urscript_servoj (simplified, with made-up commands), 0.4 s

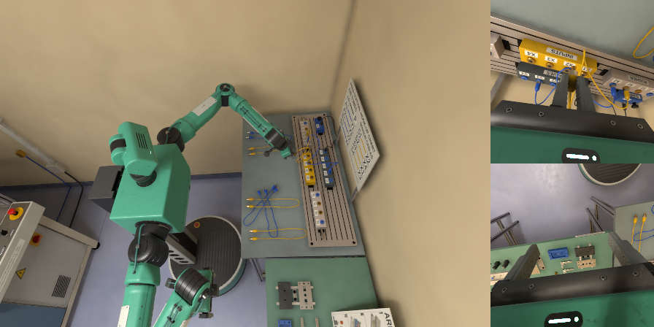R joints 98 91 -62 139 118 -112 54, 298 -386 372, 0 0 -100, 0 100 0, 110. L joints 84 56 -95 107 57 -68 67, 654 309 154, 48 6 -88, -14 99 -1, 13. Torso joints 711. Base. Camera 527 -484 1298, -10 55 -83, 99 0 -12
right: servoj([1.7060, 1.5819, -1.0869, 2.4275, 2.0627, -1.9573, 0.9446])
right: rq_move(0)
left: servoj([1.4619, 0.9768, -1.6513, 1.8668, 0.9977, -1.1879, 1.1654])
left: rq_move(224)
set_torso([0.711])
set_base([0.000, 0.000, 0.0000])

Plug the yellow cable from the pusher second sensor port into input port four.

right: servoj([1.7085, 1.5795, -1.0841, 2.4252, 2.0665, -1.9609, 0.9467])
left: servoj([1.4069, 0.8298, -1.6851, 1.7669, 0.6768, -1.0430, 1.3004])
left: rq_move(255)
set_torso([0.709])
set_base([0.000, 0.000, -0.0004])
